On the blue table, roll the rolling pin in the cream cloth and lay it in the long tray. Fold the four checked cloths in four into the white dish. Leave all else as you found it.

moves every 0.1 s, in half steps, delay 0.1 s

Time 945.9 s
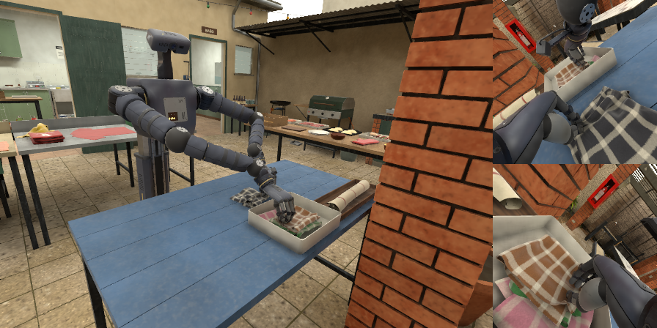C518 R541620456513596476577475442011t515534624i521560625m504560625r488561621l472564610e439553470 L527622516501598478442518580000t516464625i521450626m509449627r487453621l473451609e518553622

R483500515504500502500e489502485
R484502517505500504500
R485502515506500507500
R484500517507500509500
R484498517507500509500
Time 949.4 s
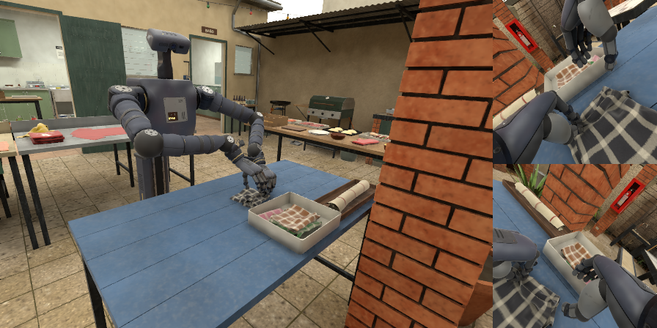C518 R513606493515599503590488458055t515512624i521582625m504582625r488583622l473584609e422552450 L527622516501598478442518580000t516464625i521450626m509449627r487453621l473451609e518553622

R487536525506494500500e494518504
R492530514e497512503
R494520508504498500500e497508503
hold
R500502500
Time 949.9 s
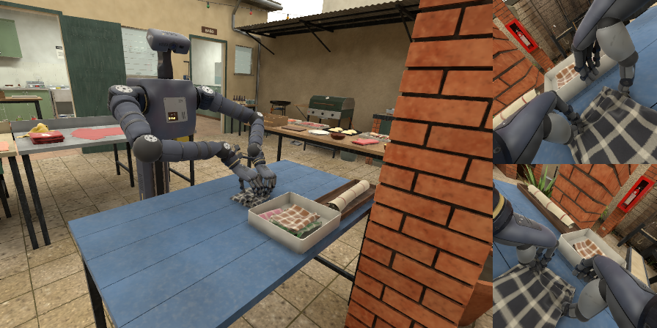C518 R511613497515599508591490460055t515512624i521582625m504582625r488583622l473584609e420555451 L527622516501598478442518580000t516464625i521450626m509449627r487453621l473451609e518553622

hold
hold
R503500499t500505500i500496500m500496500r500496500l500495500
R503502497i500495500m500495500r500495500
R507506494501500503500t500501500i500499500m500499500r500495500
R509510493t500508500i500497500m500498500
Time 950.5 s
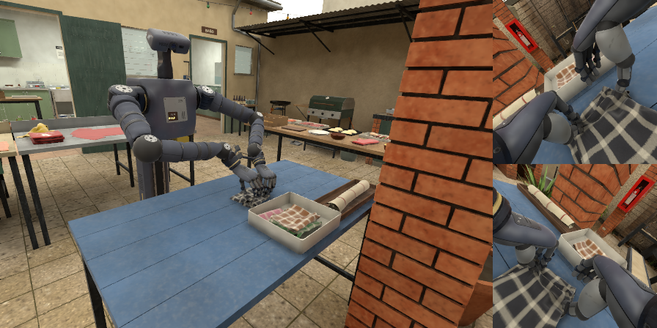C518 R512614497514599508591490460048t515515624i521578625m504579626r488578622l473580609e421555451 L527622516501598478442518580000t516464625i521450626m509449627r487453621l473451609e517553622

R512514492501502503500t500502500i500498500r500499500
R512520492503502503500t500507499i500495499m500497499
R509520493503500503500t500498500i500499500m500499500
R504520495i500501500
R501522498
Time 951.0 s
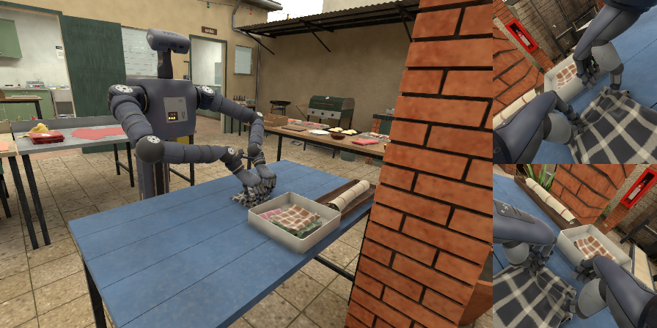C518 R514618495511599510591494460043t515519624i521576625m504577625r488577622l473580609e422557453 L527622516501598478442518580000t516464625i521450626m509449627r487453621l473451609e518553622

R500524500
R500522500
R500516500500500500500
R500512500
R501508498
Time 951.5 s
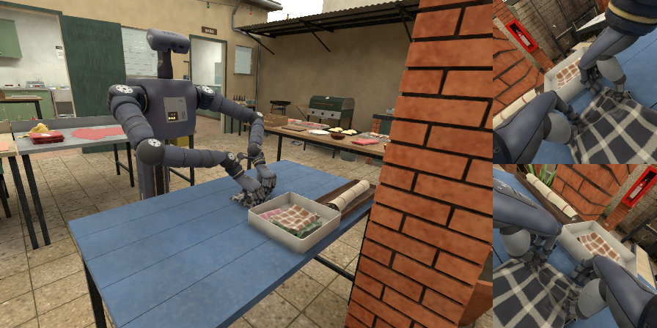C518 R514624495511599510591494460044t515517624i521577625m504577625r488577622l473580609e422560455 L527622516501598478442518580000t516464625i521450626m509449627r487453621l473451609e518553622

hold
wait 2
Rt500505500i500496500m500495500r500495500l500494500
hold
Ri500496500m500495500r500495500l500494500
Rt500504500i500496500m500495500r500495500l500495500
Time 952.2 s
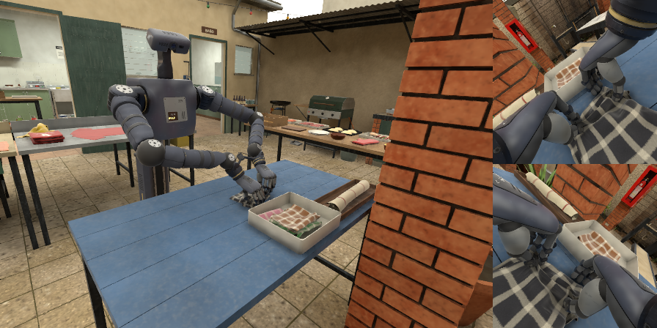C518 R515624495511599510591494460036t515522624i521573625m504572625r488572622l473573609e422560455 L527622516501598478442518580000t516464625i521450626m509449627r487453621l473451609e518553622

Ri500496500m500495500r500495500l500495500
Rt500504500i500496500m500495500r500495500l500495500
Rt500504500i500496500m500495500r500495500l500495500
R500502500t500504500i500496500m500495500r500495500l500495500
Rt499504500i500496500m500494500r500495500l500495500
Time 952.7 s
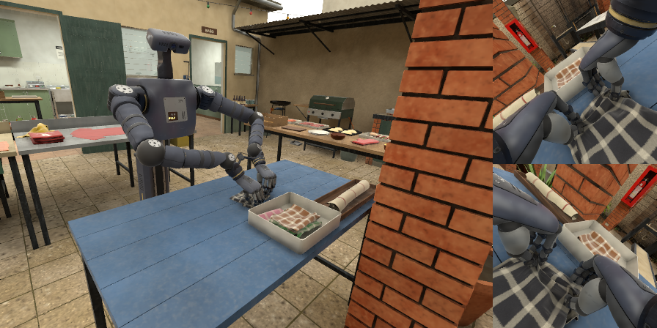C518 R515624495511599510591494460023t516527624i521566625m504564626r488564622l472565609e421560455 L527622516501598478442518580000t516464625i521450626m509449627r487453621l473451609e518553622

R499504502t499505500i500496500m500494500r500495500l500495500
Rt500505500i500496500m500494499r500495500l500495500
R500504500t500505500i500496500m500494499r500495500l500495500
Rt500506500i500496501m500494500r500495500l500495500
Rt500506500i500496500m500495500r500495500l500495500
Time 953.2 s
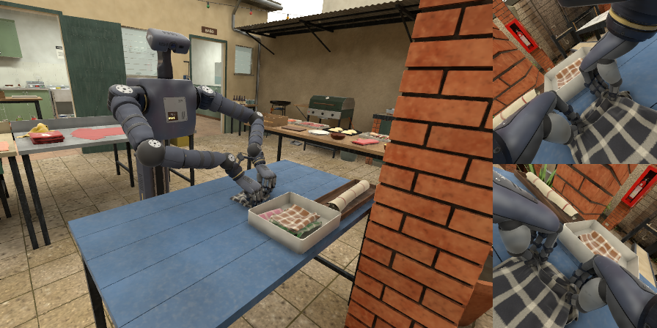C518 R515625495511599510591494460013t515531625i521561625m504557626r488557622l472558609e422560455 L527622516501598478442518580000t516464625i521450626m509449627r487453621l473451609e517553622

Rt500507500i500494500m500494500r500495500l500495500
R500502500t500508499i500493499m500493499r500494500l500495500
Rt500503499i500493500m500493499r500494500l500495500
R501502498i500493500m500494499 L500500500
Ri500492499m500497499
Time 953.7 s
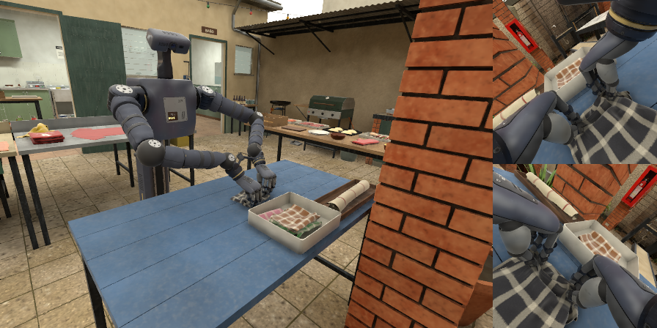C518 R515624495511599510591494460004t516533626i521554627m504551627r487548622l472550609e422560455 L527622516501598478442518580000t516464625i521450626m509449627r487453621l473451609e517553622

R498502499t500512496i500493497m500495497
Rt502529490i499486494m501491495
Rt504541480i498480490m501488493
Rt505543477i497478489m502486492
R500502500
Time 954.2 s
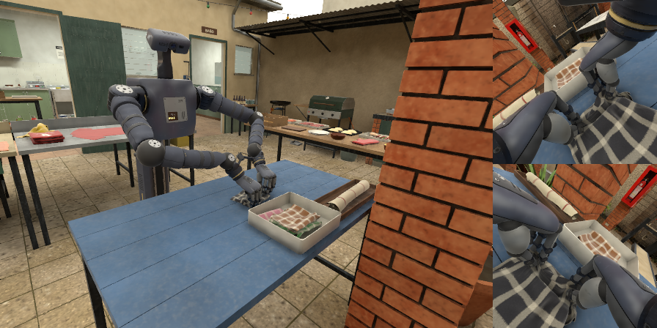C518 R514624495511599510591494460000t517536625i521552626m507550627r488547622l472549609e421560455 L527622516501598478442518580000t516464625i521450626m509449627r487453621l473451609e518553622

Rm499486492
R500504500
Ri498476488
hold
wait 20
R498498499 L500498500500498500500
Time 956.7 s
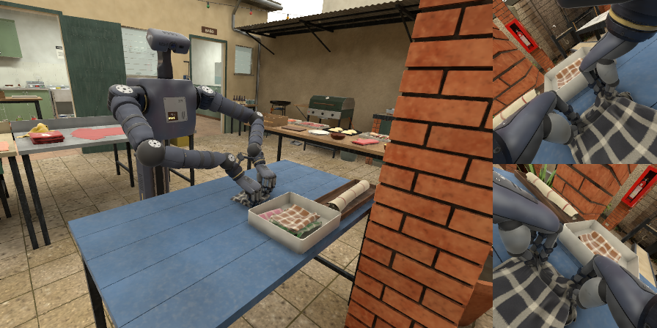C518 R514625495511599510591494460000t515537625i520552626m503550627r488547622l472549609e421560455 L527622516501598478442518580000t516464625i521450626m509449627r487453621l473451609e517553622

R497492501500498500500 L500492500
R497482503499496497500 L499486502501496503500
R496470505498494495500 L499478502503492503500
R493460506498490495500 L497468503505490504500
R491452507498490495500 L497460503506490507500
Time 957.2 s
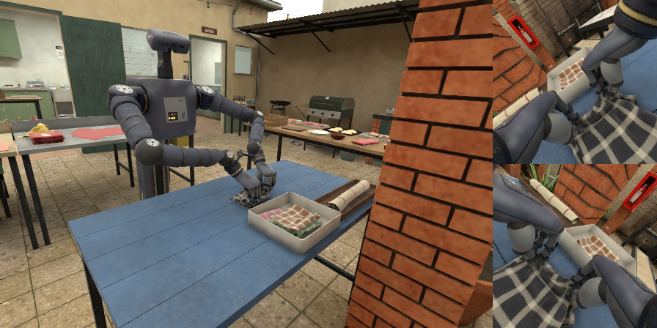C518 R513617496514599509593490465000t516537624i520552626m503550626r488547622l472549609e420558452 L526616516499598481437514576000t516464625i521450626m509449627r487453621l473451609e518551622

R489448506 L495456502504496506500
R488448508500500500500e502474486 L494454504503502503500
R488448508501504503500e505472489 L494450504503506503500
R488448508501508503500e506474492 L495448502503508503500
R489448506501508503500 L496448500501508503500
